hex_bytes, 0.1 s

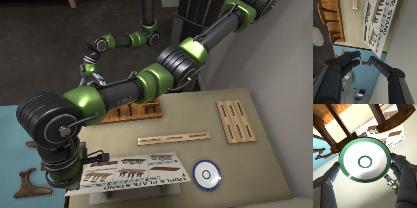R -268 685 399, 22 35 -91, 89 -45 4, 112, tips 0 -66 146, 12 63 147, -12 64 147. L -189 488 62, -16 98 13, 10 15 -98, 20, tips 0 19 145, 12 -19 146, -12 -18 147. Base. Camera 1759, 3 89 46, 100 -4 0

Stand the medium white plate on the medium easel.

8C675784180C7D48213AA800800800800800800800800800800800800800800800D65800800800800800800800800800800800800
